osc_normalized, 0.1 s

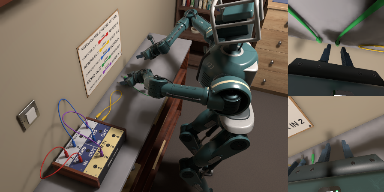R 497 -343 108, 71 -40 -58, -49 -87 0, 36. L 580 -169 29, 75 -35 -56, 42 91 0, 32. Base. Camera 306 1041 1078, 9 -72 -69, -99 -11 -1

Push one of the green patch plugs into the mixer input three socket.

[0.000, 0.000, 0.000, 0.000, 0.000, 0.000, 0.35, -0.002, -0.001, -0.017, 0.000, 0.000, 0.000, 0.43, 0.000, 0.000, 0.000]
